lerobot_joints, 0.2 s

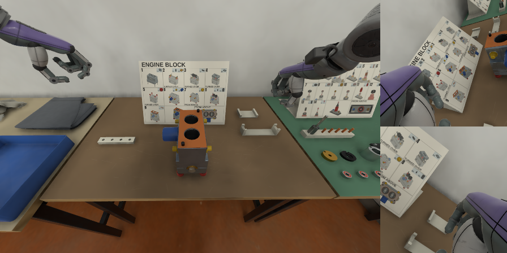R joints 118 69 -71 115 71 -80 44, 524 -278 1038, -1 0 -100, 100 2 -1, 16, tips 17 25 107, 17 69 108, 6 43 74, -10 40 66. L joints 105 62 -38 89 95 -93 -19, 526 323 1102, -1 0 -100, -71 70 0, 10, tips 18 -29 106, 18 -65 108, 7 -44 74, -10 -40 66. Torso joints 383. Base. Head 0 45. Camera 182 0 1264, 71 0 -71, 0 -100 0
{"right_j1.pos": 118.2, "right_j2.pos": 69.4, "right_j3.pos": -70.8, "right_j4.pos": 115.2, "right_j5.pos": 71.3, "right_j6.pos": -79.9, "right_j7.pos": 44.2, "right_grip.pos": 17, "right_thumb_x.pos": 16.7, "right_thumb_y.pos": 24.9, "right_thumb_z.pos": 106.6, "right_index_x.pos": 17.0, "right_index_y.pos": 68.8, "right_index_z.pos": 107.8, "right_middle_x.pos": 6.3, "right_middle_y.pos": 43.2, "right_middle_z.pos": 73.9, "right_ring_x.pos": -9.9, "right_ring_y.pos": 40.1, "right_ring_z.pos": 66.0, "left_j1.pos": 104.8, "left_j2.pos": 62.1, "left_j3.pos": -38.3, "left_j4.pos": 88.8, "left_j5.pos": 94.9, "left_j6.pos": -93.5, "left_j7.pos": -19.0, "left_grip.pos": 10, "left_thumb_x.pos": 17.5, "left_thumb_y.pos": -29.5, "left_thumb_z.pos": 105.9, "left_index_x.pos": 17.9, "left_index_y.pos": -64.7, "left_index_z.pos": 107.9, "left_middle_x.pos": 6.7, "left_middle_y.pos": -43.8, "left_middle_z.pos": 73.9, "left_ring_x.pos": -9.8, "left_ring_y.pos": -39.9, "left_ring_z.pos": 65.7, "t1.pos": 382.8, "forward.pos": 0.0, "left.pos": 0.0, "turn_left.pos": 0.0, "pan.pos": 0.0, "tilt.pos": 45.0}

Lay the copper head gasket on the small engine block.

{"right_j1.pos": 117.4, "right_j2.pos": 72.3, "right_j3.pos": -69.5, "right_j4.pos": 110.9, "right_j5.pos": 73.5, "right_j6.pos": -77.8, "right_j7.pos": 37.4, "right_grip.pos": 17, "right_thumb_x.pos": 16.6, "right_thumb_y.pos": 24.9, "right_thumb_z.pos": 106.6, "right_index_x.pos": 16.8, "right_index_y.pos": 68.9, "right_index_z.pos": 107.8, "right_middle_x.pos": 6.3, "right_middle_y.pos": 43.3, "right_middle_z.pos": 73.4, "right_ring_x.pos": -9.9, "right_ring_y.pos": 40.0, "right_ring_z.pos": 65.4, "left_j1.pos": 104.8, "left_j2.pos": 62.1, "left_j3.pos": -38.4, "left_j4.pos": 88.8, "left_j5.pos": 94.9, "left_j6.pos": -93.5, "left_j7.pos": -19.1, "left_grip.pos": 10, "left_thumb_x.pos": 17.5, "left_thumb_y.pos": -29.5, "left_thumb_z.pos": 105.4, "left_index_x.pos": 17.9, "left_index_y.pos": -64.6, "left_index_z.pos": 108.0, "left_middle_x.pos": 6.7, "left_middle_y.pos": -43.8, "left_middle_z.pos": 74.0, "left_ring_x.pos": -9.8, "left_ring_y.pos": -39.9, "left_ring_z.pos": 65.8, "t1.pos": 382.8, "forward.pos": 0.2, "left.pos": 0.0, "turn_left.pos": 0.0, "pan.pos": 0.0, "tilt.pos": 44.9}
